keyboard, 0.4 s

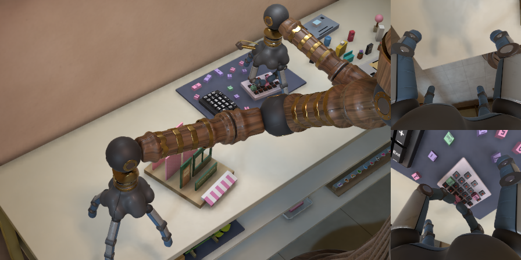R 295 1411 1618, 0 100 0, 85 0 53, 10, tips 0 -15 161, 121 0 174, 0 14 161, -126 0 173. L -131 1312 922, 0 100 0, 39 0 92, 195, tips 0 110 179, 110 0 179, 0 -110 179, -110 0 179. Base. Camera 1469, 2 72 70, 100 -3 0

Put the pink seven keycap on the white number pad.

R> d1 f9 q1 x3 thumb 0 0 1 index 4 0 -2 middle 0 1 2 ring -3 0 -2
